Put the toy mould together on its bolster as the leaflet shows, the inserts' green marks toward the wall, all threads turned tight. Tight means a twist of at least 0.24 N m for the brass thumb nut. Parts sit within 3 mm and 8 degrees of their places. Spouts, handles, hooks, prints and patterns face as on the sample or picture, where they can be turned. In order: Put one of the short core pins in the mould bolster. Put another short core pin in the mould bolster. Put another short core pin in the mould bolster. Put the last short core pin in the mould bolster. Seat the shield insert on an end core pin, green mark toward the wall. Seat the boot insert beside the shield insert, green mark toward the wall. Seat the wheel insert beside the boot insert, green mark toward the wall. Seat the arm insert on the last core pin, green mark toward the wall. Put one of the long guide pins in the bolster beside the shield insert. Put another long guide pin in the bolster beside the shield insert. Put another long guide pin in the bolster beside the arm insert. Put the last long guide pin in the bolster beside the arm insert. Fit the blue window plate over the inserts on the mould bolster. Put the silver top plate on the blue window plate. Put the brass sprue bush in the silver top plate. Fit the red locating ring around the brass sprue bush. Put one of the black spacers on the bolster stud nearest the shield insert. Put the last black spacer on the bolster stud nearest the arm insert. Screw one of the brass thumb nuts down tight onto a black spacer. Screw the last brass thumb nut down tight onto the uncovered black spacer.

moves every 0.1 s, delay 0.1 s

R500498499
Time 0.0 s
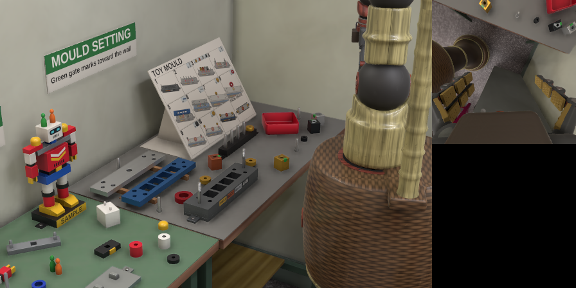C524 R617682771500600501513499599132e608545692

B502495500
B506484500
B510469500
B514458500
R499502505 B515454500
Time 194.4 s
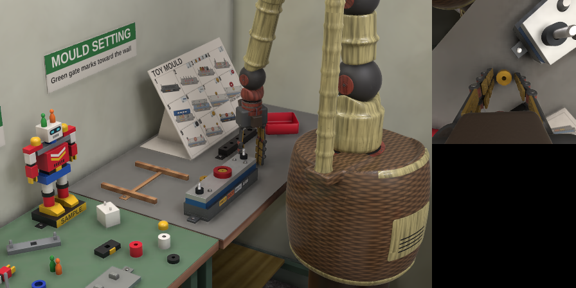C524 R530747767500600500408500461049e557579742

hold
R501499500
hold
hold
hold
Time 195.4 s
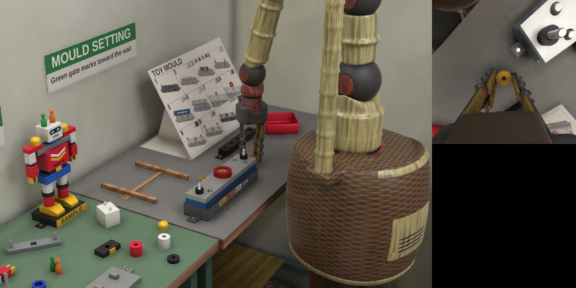C524 R530742767500600501408500461034e559577740

R500447492500497500500
R498447486500495500500
R494452479499492500500
R492460471499489499500
R490472464499486499500
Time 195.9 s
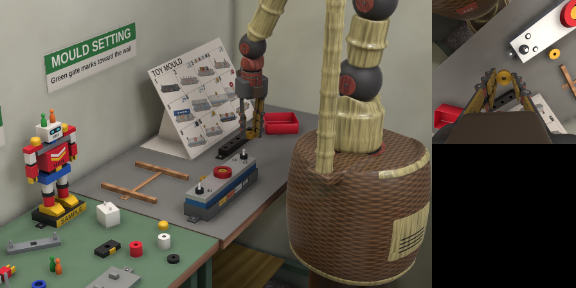C524 R528716758500600501413500451034e575561721

R490484460499485500500
R491497464498487500500
R494507472498490500500
R497512484499494500500
R499511493
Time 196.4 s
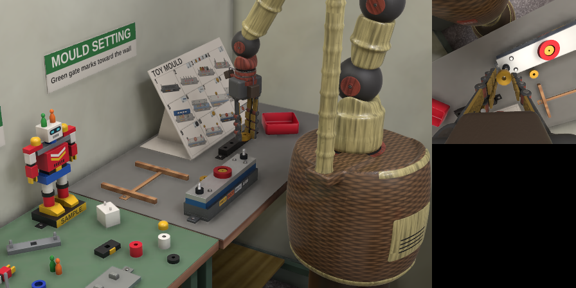C524 R524715743501600501423501436034e576559715

R501505498
hold
hold
R502499500500499500500
R501499500
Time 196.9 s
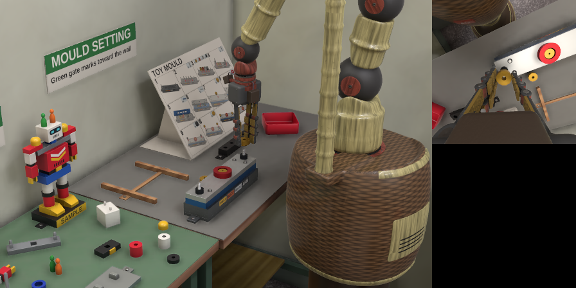C524 R524717743500600501424500435034e574560715

hold
R501499500
R502502500500499501500
R502504499
R502505499
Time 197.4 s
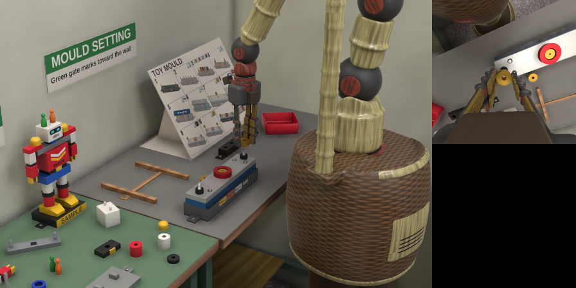C524 R524718743500600500425500434034e574561716

R501505500
R501505500
R501505500
R501506500
R502506500
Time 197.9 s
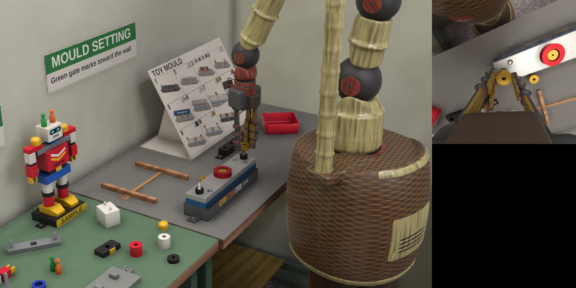C524 R523722743500600500425500434034e570562717

R502506500
R502504500
hold
hold
R501499500500512500500
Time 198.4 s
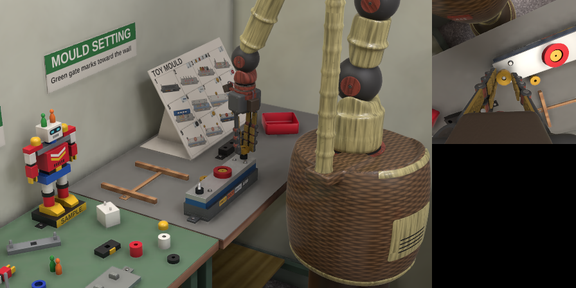C524 R524724743500600500425500434034e569563718

R501498500500525500500
R502498500500540500500
R502498500500551500500
R502498500500557500500
R502498500500558500500
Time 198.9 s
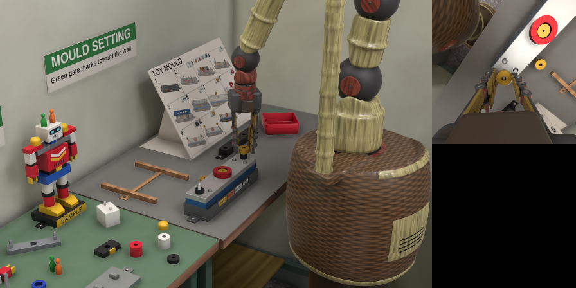C524 R524724743500600500401500487034e569563718

R502498500500558500500
R502498500500558500500
R502498500500558500500
R502498499500559500500
R502498499500559500500
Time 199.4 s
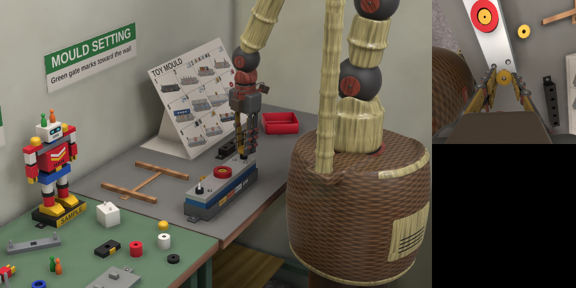C524 R524724743499600500444499583034e569563718

R502499499500558500500
R502499499500558500500
R502499499500558500500
R501499499500559500500
R501499499500558500500
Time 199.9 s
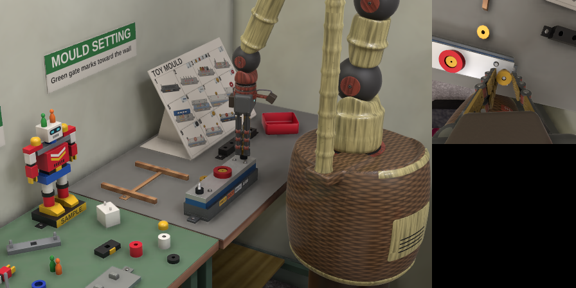C524 R524724742499600500540500592034e569563718

R501499499500558500500
R501499499500558500500
R501499499500559500500
R501499500500559500500
R501499500500559500500
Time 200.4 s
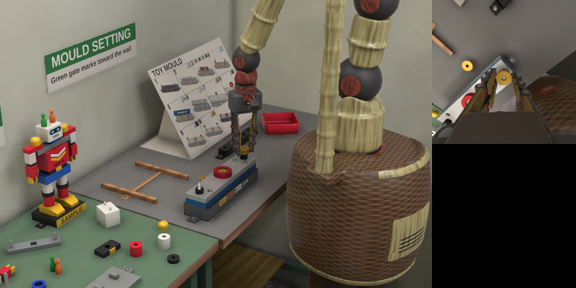C524 R524724742499600501597501525034e569563718

R501499500500558500500
R501499500500558500500
R501499500500558500500
R501499500500559500500
R501499500500559500500
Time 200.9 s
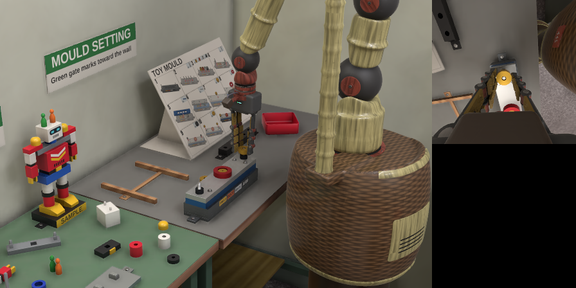C524 R524724742500600501565501424034e568563718

R501499500500558500500
R501499500500556500500
R501498500500548500500
R501499500500536500510
R501499500500522500508
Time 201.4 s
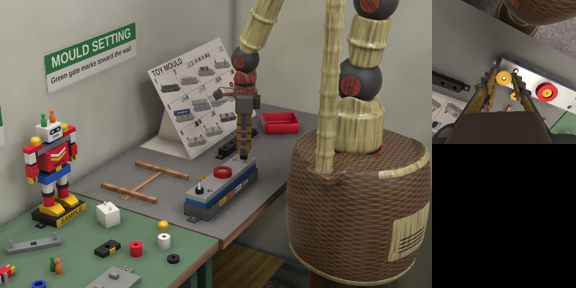C524 R524724742500600501489501401034e568563718

R501499500500511500500
R501499500500504500500
hold
R502498500
hold
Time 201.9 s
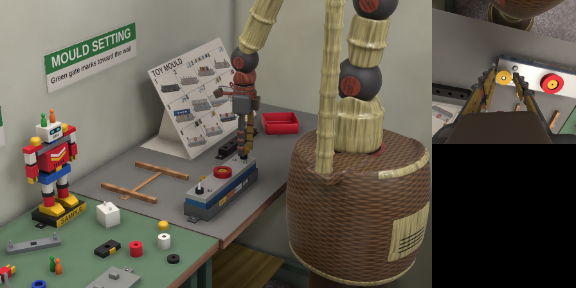C524 R523725742500600501475501403042e568564719

hold
hold
hold
R501499500500489500500
R501499500500475500500
R502498499500459501500
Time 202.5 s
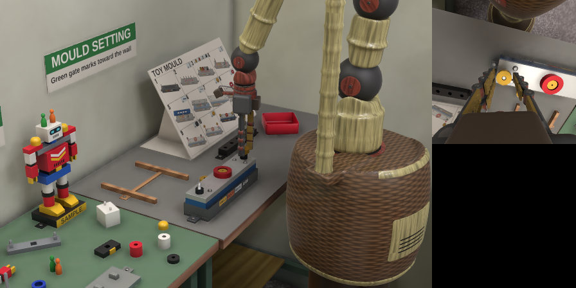C524 R523725743500600501484501401042e568563719

R502498499500448501500
R502498499500443500500
R501499500500441500500
R501499500500441500500
R502499500500441500500
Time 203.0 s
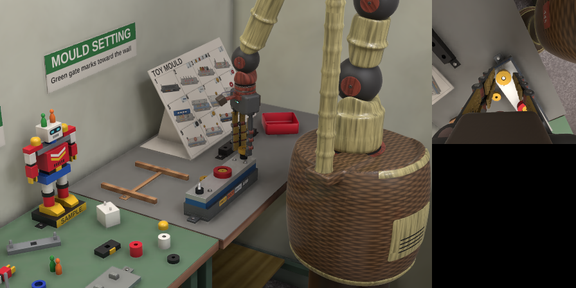C524 R524724742499600501560501420042e568563718

R502498500500441500500
R502498500500441500500
R502498500500441500500
R502499500500441500500
R502499500500441500500
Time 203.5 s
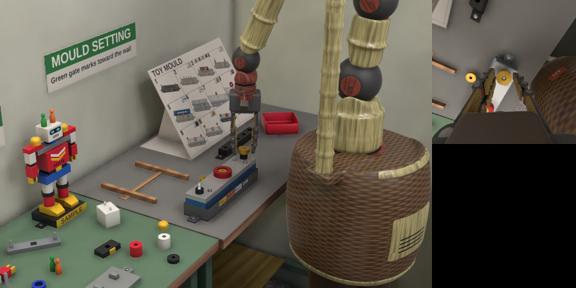C524 R524724742499600501600501510042e568563718

R502499500500441500500
R502498500500441500500
R501498500500441500500
R501498500500441500500
R501499500500441500500
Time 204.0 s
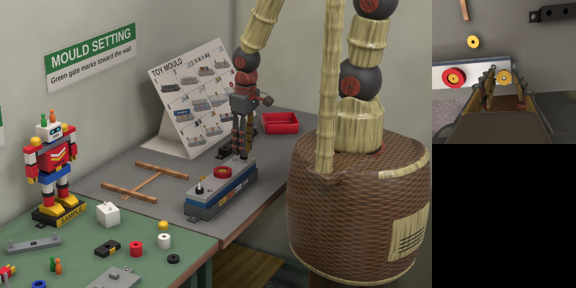C524 R524724742499600500544500590042e568563719

R502499501500441500500
R502499501500441500500
R501498500500441501500
R501498500500441501500
R501498500500441500500
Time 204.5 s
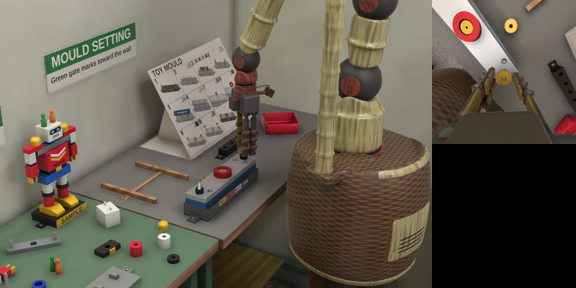C524 R524724742499600500438499578042e568563719

R501499500501441500500
R501499500500441500500
R501499500500441500500
R501498500500441500500
R501498500500443501500
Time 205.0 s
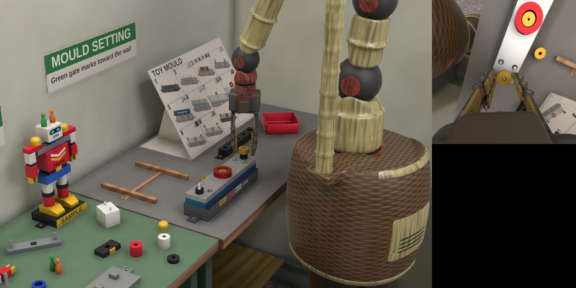C524 R524725743500600500400500498042e568563719

R501498500500452501500
R501498500500464500481
R501499500500478500500
R501499500500489500500
hold
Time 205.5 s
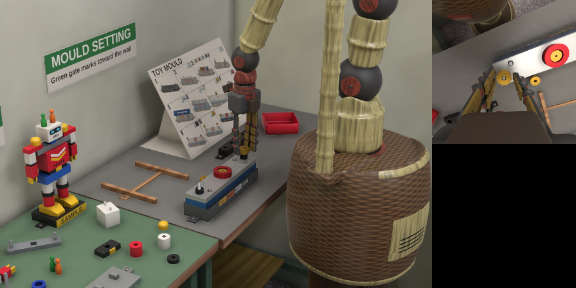C524 R523724743500600500427500431041e568563719

R502498500500499500500
hold
hold
hold
hold
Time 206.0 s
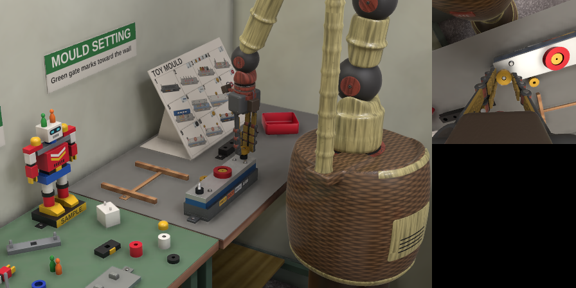C524 R523725743500600500430500429034e568563719

R502498499500512500500
R502498500500525500500
R502498500500541500500
R502498500500552500500
R502498499500558500500
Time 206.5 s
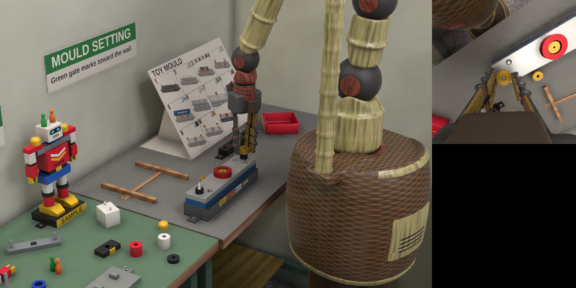C524 R524725743500600500411500453034e568563719

R502498499500559500500
R502498499500559500500
R502498499500559500500
R502498499500559500500
R501498499500559500500
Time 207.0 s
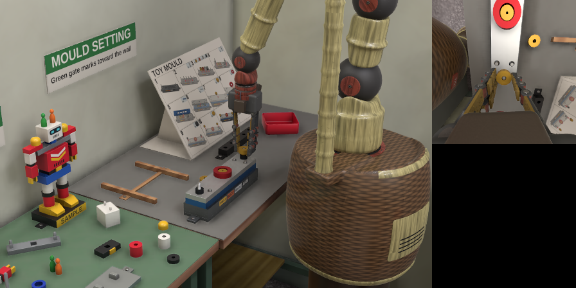C524 R524725743499600500419499559034e568563719

R501498499500559500500
R501498499500559500500
R501498499500559500500
R501498499500559500500
R501498499500559500500
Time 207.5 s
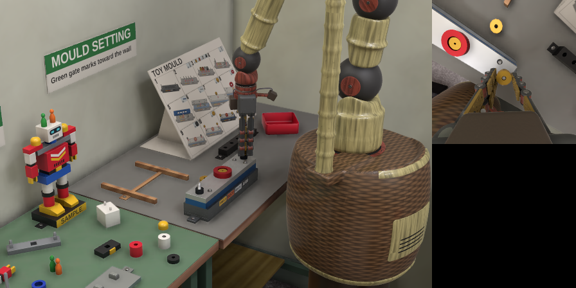C524 R524725742499600500508500600034e568563719

R501498499500559500500
R501498500500559500500
R501498500500559500500
R501498500500559500500
R501498500500559500500
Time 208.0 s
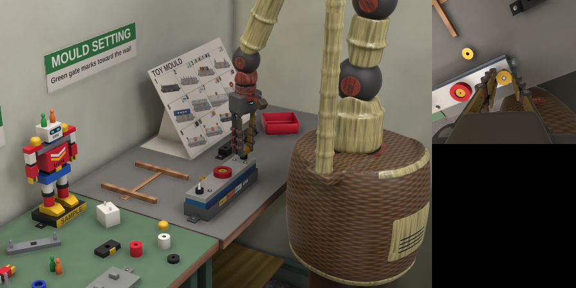C524 R524725742499600501589500546034e568563719

R501498500500559500500
R501498500500559500500
R501498500500559500500
R501498500500559500500
R501498500500559500500
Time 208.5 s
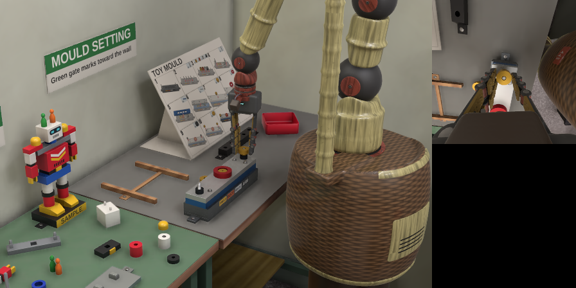C524 R524725742500600501586501448034e567563719

R501498501500559500500
R501498501500559500500
R502498501500558500500
R502498500500548500500
R502498500500536500510
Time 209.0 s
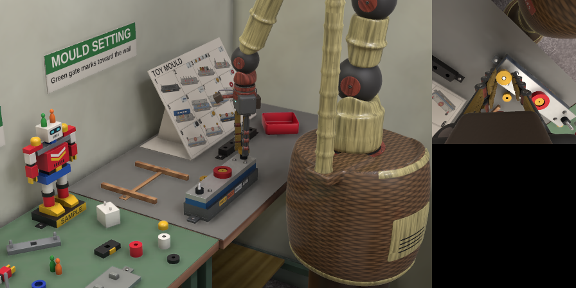C524 R523725742500600501502501400034e567563719

R502498500500522500508
R502498500500512500500
hold
hold
hold
